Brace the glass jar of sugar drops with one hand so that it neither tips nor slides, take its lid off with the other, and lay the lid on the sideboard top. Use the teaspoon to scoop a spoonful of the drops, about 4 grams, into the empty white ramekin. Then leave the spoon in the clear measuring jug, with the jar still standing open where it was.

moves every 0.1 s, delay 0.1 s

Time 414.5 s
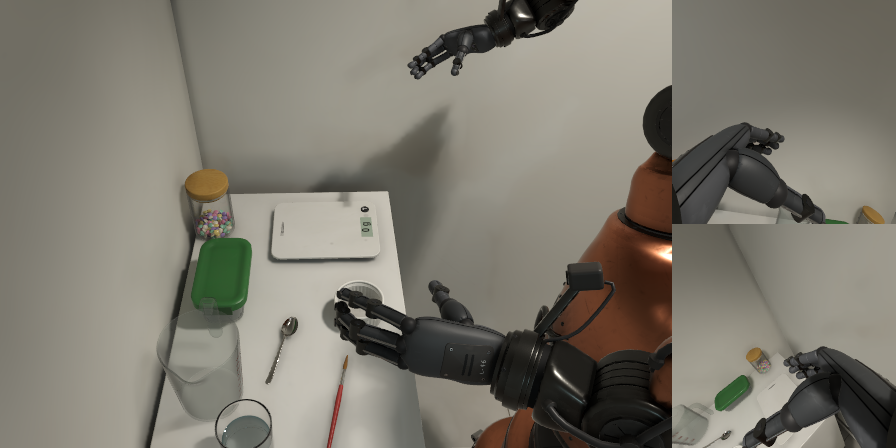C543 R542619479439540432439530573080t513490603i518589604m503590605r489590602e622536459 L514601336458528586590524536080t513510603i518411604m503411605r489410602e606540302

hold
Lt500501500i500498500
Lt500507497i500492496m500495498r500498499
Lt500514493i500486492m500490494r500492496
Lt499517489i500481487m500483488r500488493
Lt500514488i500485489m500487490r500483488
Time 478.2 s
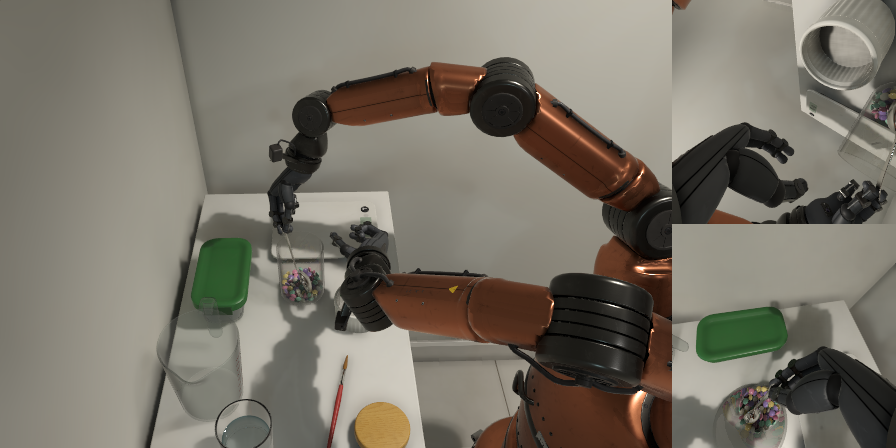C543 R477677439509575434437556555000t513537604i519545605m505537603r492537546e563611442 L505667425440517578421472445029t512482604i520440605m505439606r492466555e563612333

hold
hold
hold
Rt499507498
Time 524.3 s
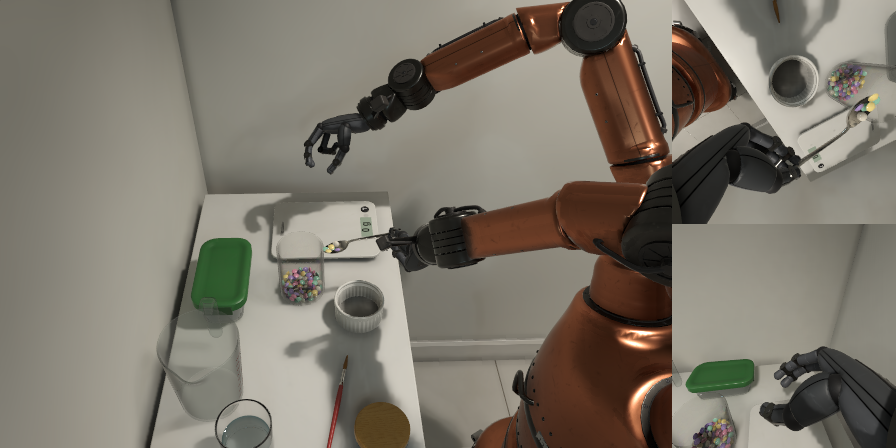C543 R493658461465571439414501550030t512518604i520560605m505561605r492534555e601595470 L529672427464517592484402512000t512466604i521457605m504456605r492464547e584591345

L518514482501506501500
L515520485501506501500
L511525487501505501500
L508526490501504500500
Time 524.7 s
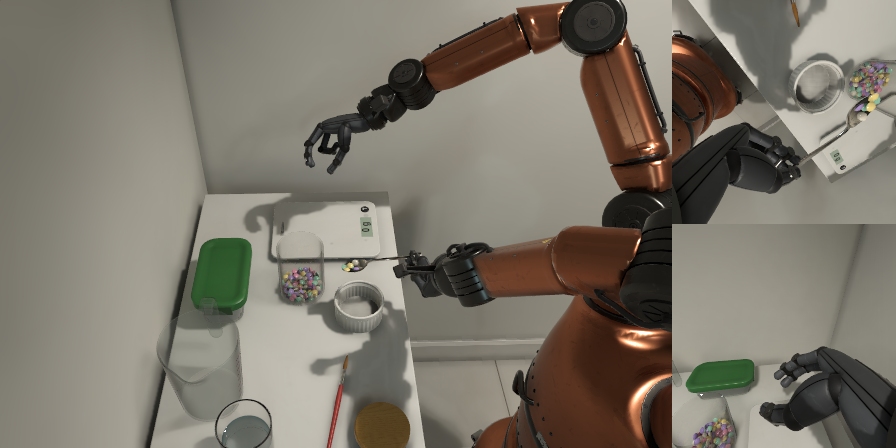C543 R493658461465571439414501550030t512518604i520560605m505561605r492534555e601595470 L536680420472515595487401511000t512466604i521457605m504456605r492464547e577596332

L506523492501504500500
L505518494502503500500i496510495m500506497
L503510497
hold
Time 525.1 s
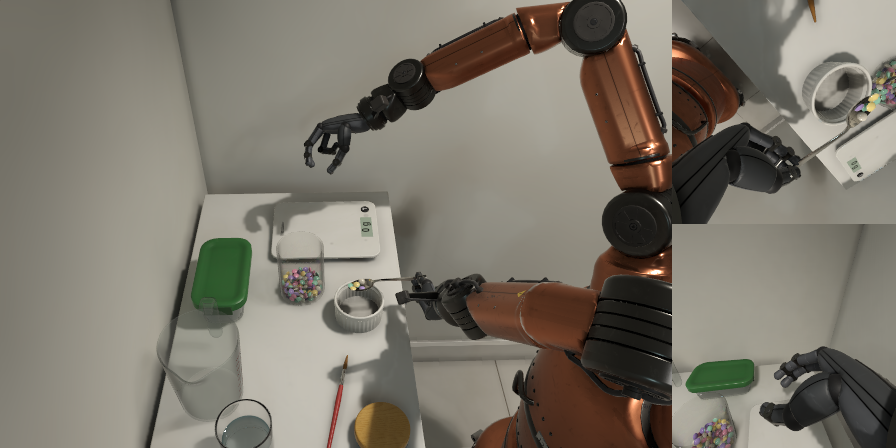C543 R493658461465571439414501550030t512518604i520560605m505561605r492534555e601595470 L538688417476513596487401510000t512466604i521457605m504457605r492464547e570605324

hold
hold
L500500499
hold
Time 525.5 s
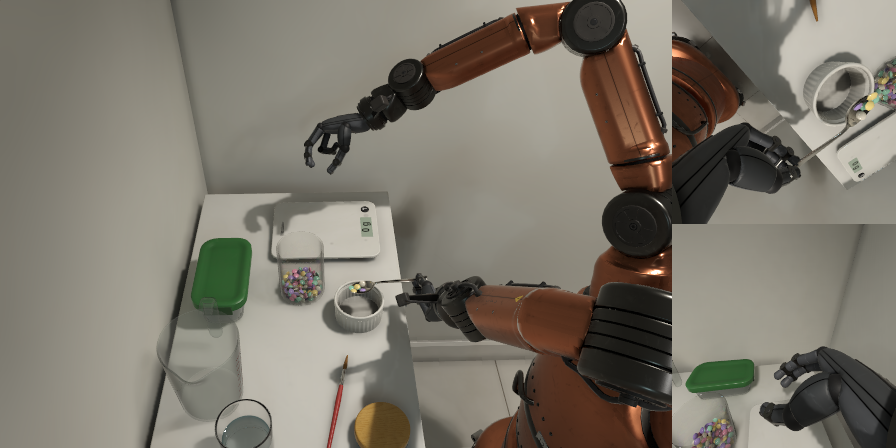C543 R493658461465571439414501550030t512518604i520560605m505561605r492534555e601595470 L538688418476513596487401510000t512466604i520457605m504456605r492464547e570605324

hold
hold
hold
L499498500501500497500
